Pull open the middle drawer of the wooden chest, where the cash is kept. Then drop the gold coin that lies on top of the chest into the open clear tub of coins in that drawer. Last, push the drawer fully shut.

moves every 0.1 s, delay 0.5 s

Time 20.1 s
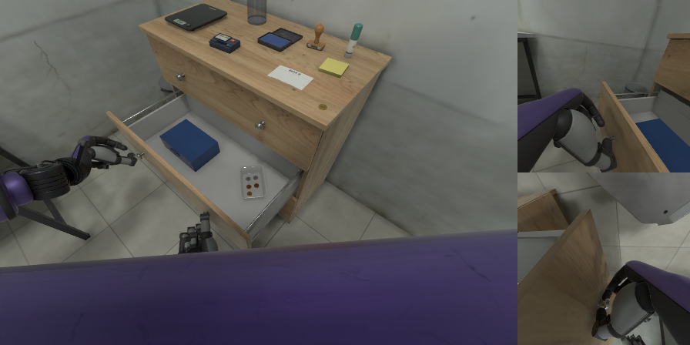C557 R447685323488471595472593525010t529557695i530609697m511579609r482575598l461573589e574666256 L360669386544575550575500434018t529449695i530385697m511424629r483429615l463432604e290565236

L525451494494506503500
L529452494494506504500e505489528
L532453495494506504500e506488533
L536456495494507504500e510488540
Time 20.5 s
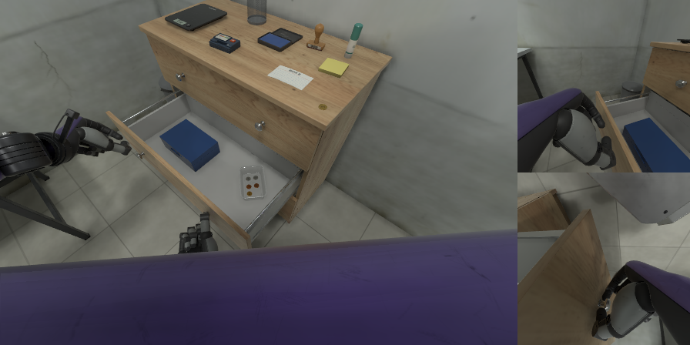C557 R447685323488471595472593525010t529557695i530609697m511579609r482575598l461573589e574666256 L368647382541582540572498431014t529447695i530389697m511424628r483430614l463432603e289556235

L539459495495508504500
L543463496495507504500
L546465496496507504500
L549469496496508505500
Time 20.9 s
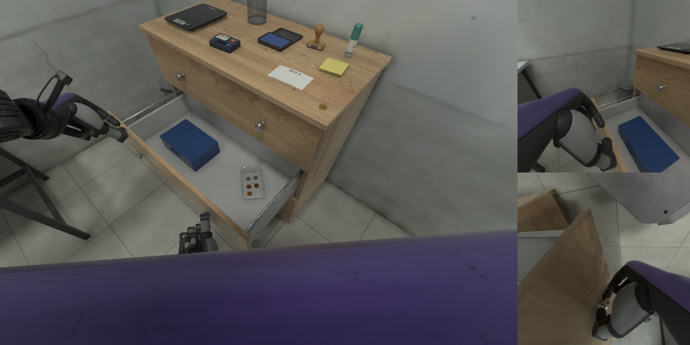C557 R447685323488471595472593525010t529557695i530609697m511579609r482575598l461573589e574666256 L379626378538587531569496427016t529448696i530388698m511424630r483430616l463432604e289551239

L550473496497509505500e525486553
L552476497498509504500e529484552
L553478496498508504500
L554482496498508503500
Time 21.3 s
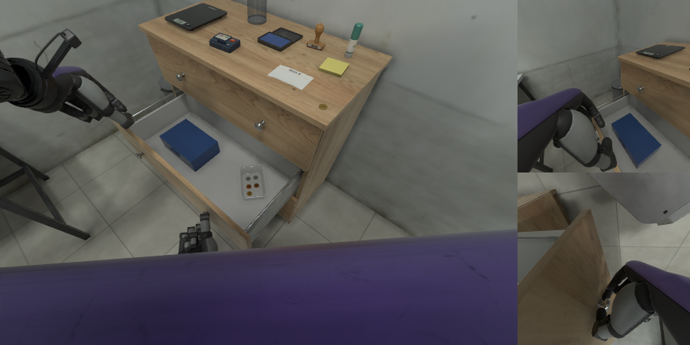C557 R447685323488471595472593525010t529557695i530609697m511579609r482575598l461573589e574666256 L396609376535591522563495422016t529448696i530388698m511424630r483430616l463432604e293545254

L554484497498508503500e536489548
L554487497499508503500e538487545
L555488497500509503500
L554490497500508503500
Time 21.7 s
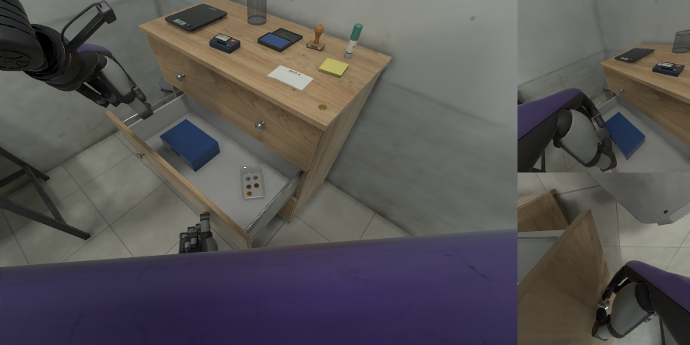C557 R447685323488471595472593525010t529557695i530609697m511579609r482575598l461573589e574666256 L417599374530594515554496416016t529448696i530388698m511424630r483430616l463432604e303539276

L554491497500508503500e543495538
L555492497500508502500e544494534
L555492497501508502500e545494531
L554492497501508502500e545495528
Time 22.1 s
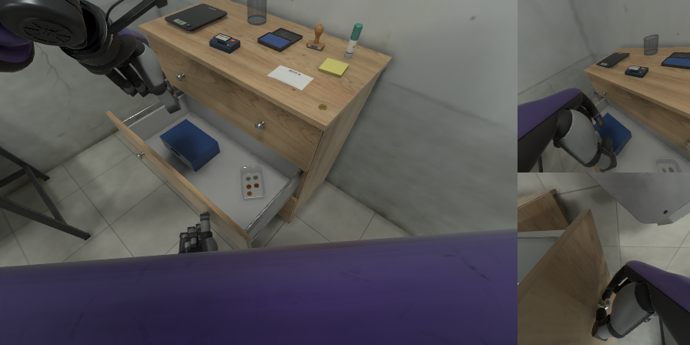C557 R447685323488471595472593525010t529557695i530609697m511579609r482575598l461573589e574666256 L440593373525596509545497411016t529448696i530388698m511424630r483430616l463432604e318532296

L554492496501508502500e545495525
L554492496501508502500e544495522
L554490496501509502500e545495519
L555490496501509502500e545496517
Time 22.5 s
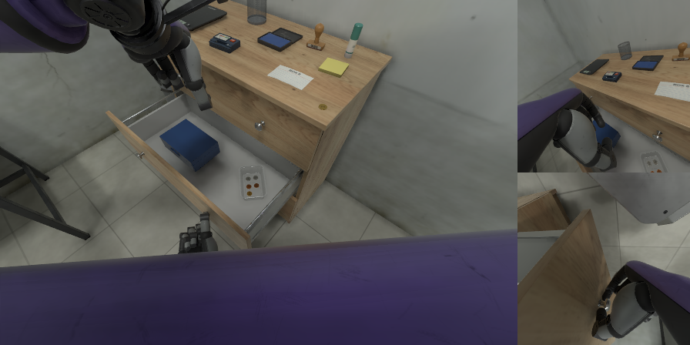C557 R447685323488471595472593525010t529557695i530609697m511579609r482575598l461573589e574666256 L463589372520598506534499406016t529448696i530388698m511424630r483430616l463432604e338526313

L554491496501508502500
L554493495501508502500
R499499498 L554489494501509502500e544498511
L553488492501509502500e543497507
